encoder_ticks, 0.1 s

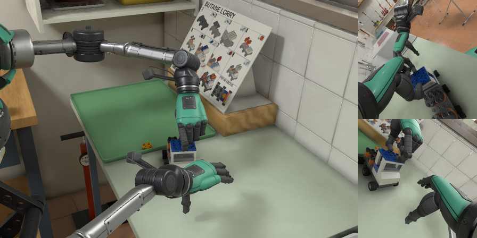R joints 65 55 -73 106 -127 28 -153, 567 -95 65, 26 29 -92, 77 52 38, 96, tips 15 -12 123, 21 106 124, 4 106 125, -13 107 122, -28 104 102. L joints 88 31 -82 74 113 -69 -56, 542 36 111, 0 -2 -100, 7 100 -2, 20, tips 17 -22 107, 17 -70 108, 6 -45 63, -10 -43 57, -22 -42 52. Torso joints 265. Base. Camera 391 -802 674, 14 86 -49, 99 -16 1
2791,2674,1215,3251,601,2371,308,96,15,-12,123,21,106,124,4,106,125,-13,107,122,-28,104,102,3053,2396,1120,2890,3338,1258,1410,20,17,-22,107,17,-70,108,6,-45,63,-10,-43,57,-22,-42,52,265,0,0,2048

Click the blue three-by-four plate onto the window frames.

2791,2674,1215,3251,601,2371,308,96,15,-12,123,21,106,124,4,106,125,-13,107,122,-28,104,102,3051,2396,1119,2890,3338,1258,1409,6,17,-25,106,18,-64,106,6,-45,63,-10,-43,56,-22,-42,51,265,0,0,2048
